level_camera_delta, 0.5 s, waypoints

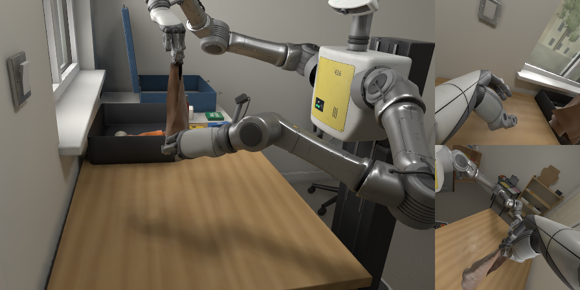R -114 149 1064, 7 100 3, 49 -1 -87, 0, tips 18 48 134, 28 55 136, 7 51 135, -11 47 60. L -69 331 833, -30 53 80, 94 1 35, 44, tips 14 -21 135, 26 -81 136, 7 -81 136, -11 -44 71. Base. Camera 551, 2 36 93, 100 -5 0

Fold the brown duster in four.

R501500501500492501501t503526487i493484493m498488493r500499500 L500500500t500499500i500500500m500501500r500500500
